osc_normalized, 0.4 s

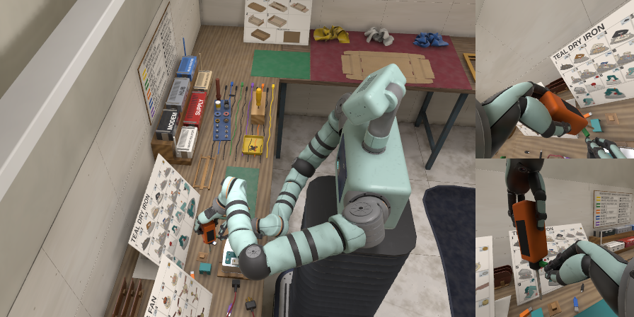R 451 106 207, 68 48 -55, 68 -69 25, 0, tips 12 35 104, 20 41 105, 5 42 105. L 492 126 290, 1 -3 -100, -86 -52 1, 36, tips 13 -14 105, 20 -63 105, 5 -63 105. Base. Camera 283 880 1487, 9 -67 -74, -99 -12 -1

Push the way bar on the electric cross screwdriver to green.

[0.045, 0.022, 0.001, 0.000, 0.000, 0.000, 0.99, 0.000, 0.000, 0.000, 0.000, 0.000, 0.000, 0.000, 0.000, 0.000, 0.000, 0.000, 0.000, 0.000, 0.000, 0.000, 0.47, 0.000, 0.000, 0.000, 0.000, 0.000, 0.000, 0.000, 0.000, 0.000, 0.000, 0.000, 0.000]
